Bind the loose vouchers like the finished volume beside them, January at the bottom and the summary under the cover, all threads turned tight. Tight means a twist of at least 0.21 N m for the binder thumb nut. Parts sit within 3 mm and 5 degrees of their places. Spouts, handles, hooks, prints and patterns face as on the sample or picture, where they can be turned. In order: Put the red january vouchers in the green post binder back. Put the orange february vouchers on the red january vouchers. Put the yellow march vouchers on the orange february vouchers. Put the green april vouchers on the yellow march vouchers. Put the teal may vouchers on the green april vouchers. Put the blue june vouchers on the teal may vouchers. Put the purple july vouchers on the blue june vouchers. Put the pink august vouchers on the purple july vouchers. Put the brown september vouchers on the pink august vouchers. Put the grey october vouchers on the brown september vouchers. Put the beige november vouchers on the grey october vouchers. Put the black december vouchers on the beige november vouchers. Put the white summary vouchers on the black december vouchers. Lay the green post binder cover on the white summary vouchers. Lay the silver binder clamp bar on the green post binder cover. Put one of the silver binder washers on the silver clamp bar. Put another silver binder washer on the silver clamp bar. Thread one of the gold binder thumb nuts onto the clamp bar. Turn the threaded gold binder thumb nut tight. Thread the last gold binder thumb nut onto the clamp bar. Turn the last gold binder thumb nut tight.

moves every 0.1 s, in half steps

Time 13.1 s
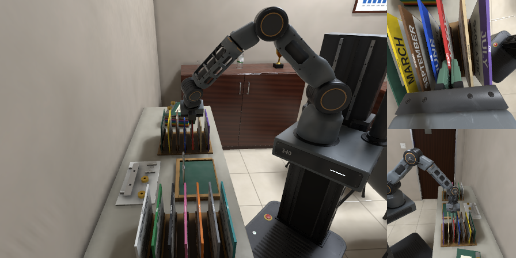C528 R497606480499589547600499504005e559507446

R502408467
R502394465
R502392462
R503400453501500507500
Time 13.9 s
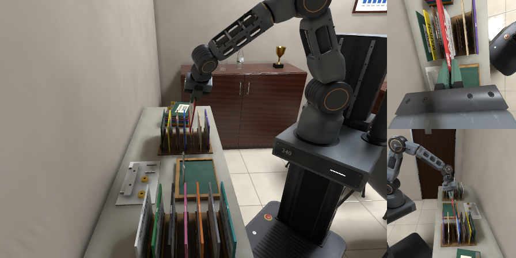C528 R499576460479586547598521504005e582491437

R513508443499500540500
R511510444497500541500
R508512444497500541500
R508516444498500538500
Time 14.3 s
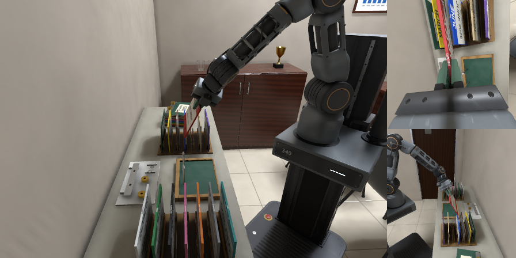C528 R501578448455577546587548504005e590487434

R508518444498500538500
R508520444496502539500
R505522444497502541500
R505528444497500541500
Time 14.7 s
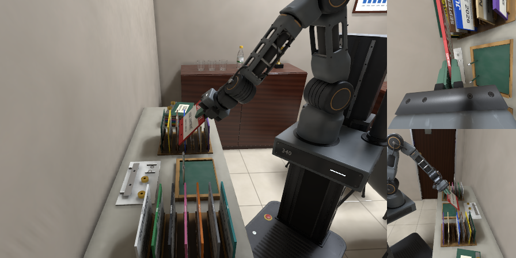C528 R503583436436562545571571503005e590488430

R505532444497500541500
R508538447497500541500
R513546450497500541500
R516554453496500539500
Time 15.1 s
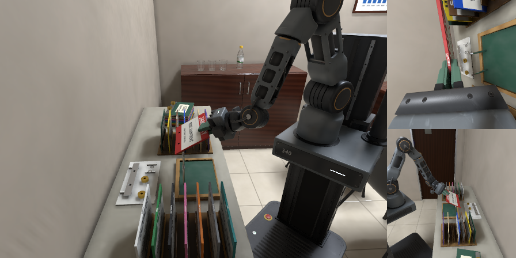C528 R505592426421541545547588502005e580493421

R520560455498500538500
R520562458498498538500
R521560462498498538500
R516548472499500530500
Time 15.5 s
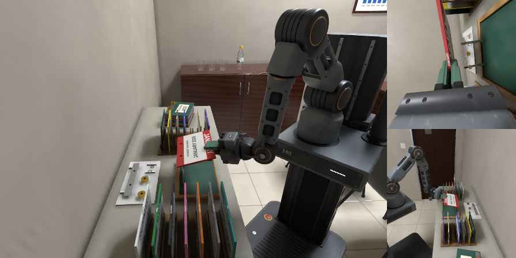C528 R510604417412519543522598501005e567509405

R510534481500500518500
R504518492499500508500
hold
hold
hold
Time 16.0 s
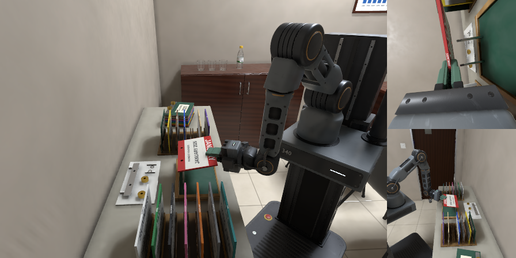C528 R510608415411514543516599501005e563516399

R503506500500502500500
R506512501502502499500
R506512501
R503508500
